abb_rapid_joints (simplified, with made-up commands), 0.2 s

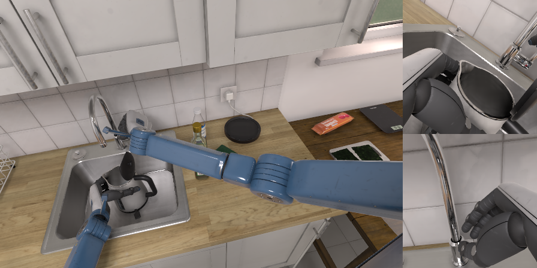R joints 47 -14 -42 48 -30 -47 107, 998 214 132, 55 46 -70, 79 -57 24, 17, tips 21 47 176, 30 86 178, 6 84 177, -18 87 173, -39 90 155. L joints 24 40 -44 76 -1 -9 122, 864 291 -27, 49 -72 -48, -83 -56 0, 120, tips 21 8 177, 30 -132 180, 6 -135 178, -17 -133 173, -39 -135 151. Torso joints 545. Camera 178 194 805, 66 -28 -70, -46 -89 -7
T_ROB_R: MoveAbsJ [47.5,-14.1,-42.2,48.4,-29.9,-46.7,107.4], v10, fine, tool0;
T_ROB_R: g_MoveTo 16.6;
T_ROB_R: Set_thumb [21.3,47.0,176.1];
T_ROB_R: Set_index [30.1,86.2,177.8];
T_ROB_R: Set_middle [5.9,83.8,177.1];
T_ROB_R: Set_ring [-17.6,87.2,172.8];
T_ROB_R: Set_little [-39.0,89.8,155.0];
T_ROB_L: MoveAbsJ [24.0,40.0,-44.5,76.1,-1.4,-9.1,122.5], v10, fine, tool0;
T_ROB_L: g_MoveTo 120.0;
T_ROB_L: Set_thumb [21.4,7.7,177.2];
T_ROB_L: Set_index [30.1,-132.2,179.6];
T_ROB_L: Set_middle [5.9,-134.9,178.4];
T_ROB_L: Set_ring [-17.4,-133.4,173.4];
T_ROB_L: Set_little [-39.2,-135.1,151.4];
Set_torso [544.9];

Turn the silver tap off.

T_ROB_R: MoveAbsJ [48.1,-13.7,-42.1,47.8,-29.1,-45.7,106.6], v30, fine, tool0;
T_ROB_R: g_MoveTo 27.4;
T_ROB_R: Set_thumb [21.4,47.0,176.2];
T_ROB_R: Set_middle [5.9,106.8,182.1];
T_ROB_R: Set_little [-39.5,89.8,155.0];
T_ROB_L: MoveAbsJ [24.7,40.4,-45.7,75.6,0.0,-9.0,123.0], v30, fine, tool0;
T_ROB_L: g_MoveTo 105.1;
T_ROB_L: Set_thumb [24.0,-27.7,180.3];
T_ROB_L: Set_index [28.4,-116.3,180.7];
T_ROB_L: Set_middle [6.0,-124.2,178.8];
T_ROB_L: Set_ring [-17.4,-127.2,174.1];
